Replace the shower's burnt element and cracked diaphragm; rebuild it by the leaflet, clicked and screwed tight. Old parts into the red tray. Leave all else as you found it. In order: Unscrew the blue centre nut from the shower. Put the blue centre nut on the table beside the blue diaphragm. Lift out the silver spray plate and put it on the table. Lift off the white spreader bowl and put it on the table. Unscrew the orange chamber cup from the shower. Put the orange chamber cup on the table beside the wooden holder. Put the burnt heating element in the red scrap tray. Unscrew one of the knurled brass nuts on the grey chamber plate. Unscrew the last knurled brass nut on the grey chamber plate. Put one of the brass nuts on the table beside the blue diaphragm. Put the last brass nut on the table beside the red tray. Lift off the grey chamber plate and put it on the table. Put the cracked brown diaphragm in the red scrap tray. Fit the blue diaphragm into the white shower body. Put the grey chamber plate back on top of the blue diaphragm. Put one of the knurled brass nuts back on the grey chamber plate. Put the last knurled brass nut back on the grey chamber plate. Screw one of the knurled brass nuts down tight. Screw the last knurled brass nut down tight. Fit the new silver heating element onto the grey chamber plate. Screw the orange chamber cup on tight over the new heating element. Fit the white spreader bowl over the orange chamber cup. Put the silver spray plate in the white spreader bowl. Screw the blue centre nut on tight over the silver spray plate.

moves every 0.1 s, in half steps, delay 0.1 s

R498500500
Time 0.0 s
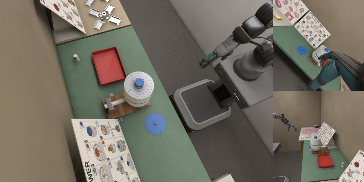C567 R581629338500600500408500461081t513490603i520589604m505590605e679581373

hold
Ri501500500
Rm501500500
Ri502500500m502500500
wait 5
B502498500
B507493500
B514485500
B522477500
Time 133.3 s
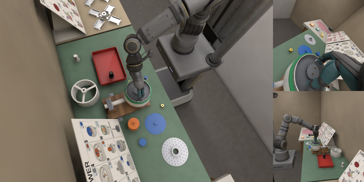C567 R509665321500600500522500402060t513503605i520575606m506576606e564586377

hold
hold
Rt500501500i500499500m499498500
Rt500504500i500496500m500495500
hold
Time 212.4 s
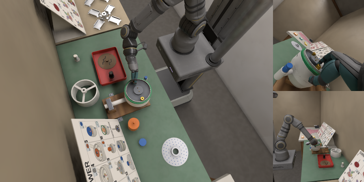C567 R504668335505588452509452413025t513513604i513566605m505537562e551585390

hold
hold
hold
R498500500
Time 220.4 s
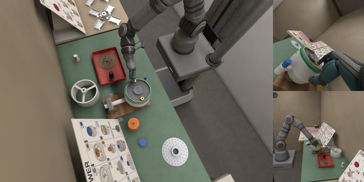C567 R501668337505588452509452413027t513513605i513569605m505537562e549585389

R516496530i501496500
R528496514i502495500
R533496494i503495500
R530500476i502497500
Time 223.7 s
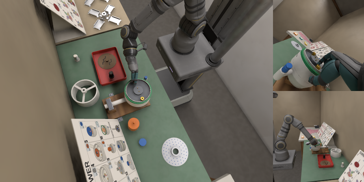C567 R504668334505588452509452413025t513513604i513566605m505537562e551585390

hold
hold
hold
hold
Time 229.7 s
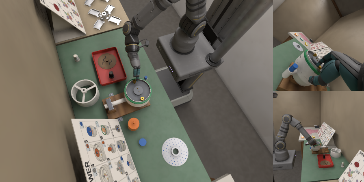C567 R506667339505588452509452413023t513513605i514561605m505537562e552584392

R490502485
R488502486i498510500e494504485
R489502490i500502499
R489502492i501496500
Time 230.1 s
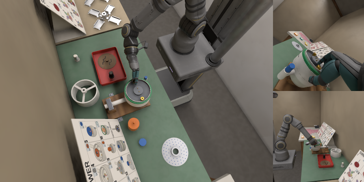C567 R505668336505588452509452413028t513513605i512571606m505537562e552584391

R488502498i501495500
R487500504
R487498508
R487498510i500499500
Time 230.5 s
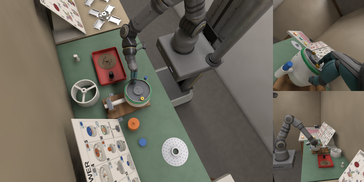C567 R503668336505588452509452413026t513513604i513567606m505537562e550585389

R490498511
R494500513i500498500
R496500514
R498498516i500496499
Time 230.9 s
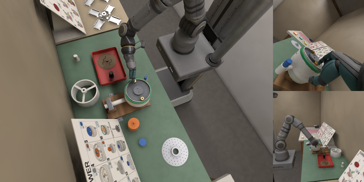C567 R501668337505588452509452413027t513513605i512569606m505537562e549585389

R498498518i500494499
R500498518i501492499
R504498517i502491500
R508498513i502491500
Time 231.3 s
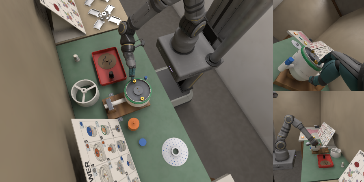C567 R501668339505588452509452413028t513513604i511570605m505537562e549585390

R512498514i503490500
R515498510
R514498504
R510500499
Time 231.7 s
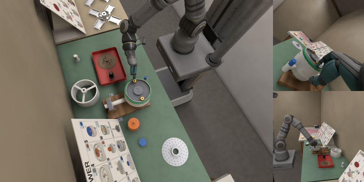C567 R503667342505588452509452413024t513513604i514562605m505537562e551584391

R511500495i500501500
R513500494i499504500
R511500491i499507501
R508500487i499509501
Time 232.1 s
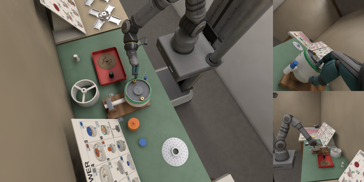C567 R505667341505588452509452413022t513513605i514558604m505537562e552584392

R504502482i499511501
R505504480i499513502
R505504478i499516502
R505506476i499520502
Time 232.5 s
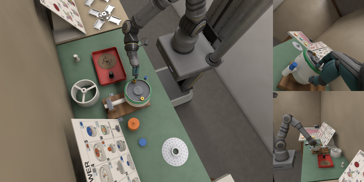C567 R505667340505588452508452413019t513513605i514554603m505537562e552584392

R500502500500500500500i499524502
R500502502i498528502
Ri498530502
Ri498528500
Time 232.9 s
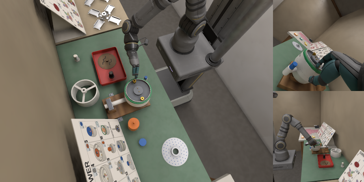C567 R505667341505588452508452413021t513513605i514557604m505537562e552584392

Ri498529499
Ri499519499
R497492492
R497476490i498519498
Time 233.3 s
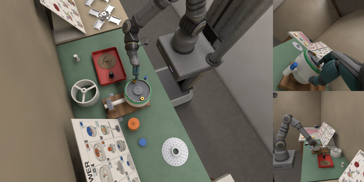C567 R505667341505587452508452413025t513513604i513564606m505537562e553583392

R499466492
R499472494i498510499
Ri501490501
Ri501486501
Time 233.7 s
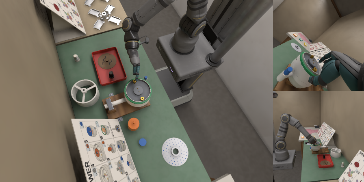C567 R505662339505588452508452413033t513513604i511580605m505537562e555582394

Ri501488500
hold
hold
Rt500499500i500500501m500500501
Rt500495501i501506502m500500509
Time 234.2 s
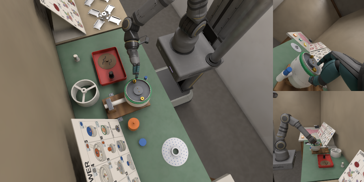C567 R505662339505588452508452413026t513513604i513566605m505537562e555582394

Rt500487501i504514501m499507525
Rt500482500i505516500m499529539
Rt501485499i505514498m500546532
Rt500488498i504509498m501541517
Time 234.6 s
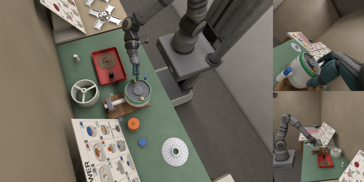C567 R505662339505588452508452413040t513504606i515576607m504539580e555582394

Ri503506498m501523503
Rm501513500
hold
Ri500501500
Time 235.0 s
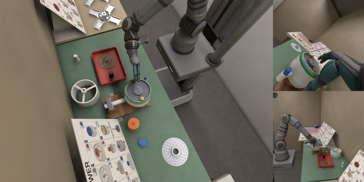C567 R505662339505588452508452413081t513490603i520588604m505585605e555582394

hold
hold
hold
R487488506502504498500t500504501i500499501m500499500
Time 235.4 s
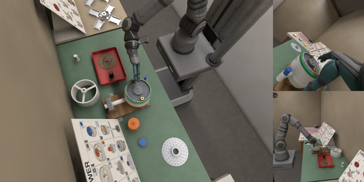C567 R505662339505588452508452413081t513489603i520589604m505589605e555582394

R470478514506508497500t500511501i500493501m500494500
R437476530511516493500t500516501i500488501m500488500
R408484542516524488500t500513501i500487501m500489500
R382496555520532487500t500512500i500488500m500489500
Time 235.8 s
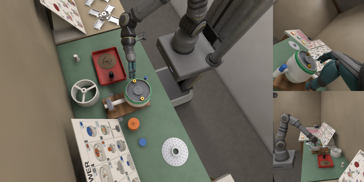C567 R498659343504590456502456410066t513502605i520579606m505581605e556582395

R367506559524538487500t500511500i500489500m500488500
R362516562526540489500t500505500i500490500m500488500
R362522564526542489500t500504500i500496500m500495500
R362528562525542491500t500499500
